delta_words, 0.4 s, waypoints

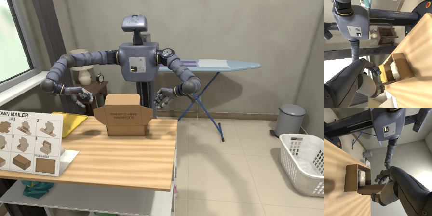R -460 526 1080, 61 73 -29, 63 -23 74, 32, tips 15 23 125, 23 70 125, 6 70 125, -10 40 66, -22 39 59. L -42 536 1048, -74 64 -21, 32 6 -94, 31, tips 15 -24 125, 23 -70 126, 6 -70 125, -10 -40 66, -22 -39 59. Base. Camera 745, -2 47 88, 100 3 0

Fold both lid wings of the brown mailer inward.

R right 14 down 10 near 6 tipnear 17 ccw 15 tipright 2 open 1t500500500i500500500m500500500r500500500l500500500 L left 4 down 1 near 3 tipnear 4 cw 3 tipleft 1 open 1t500500500i500500500m500500501r500500499l500500500 B500500500
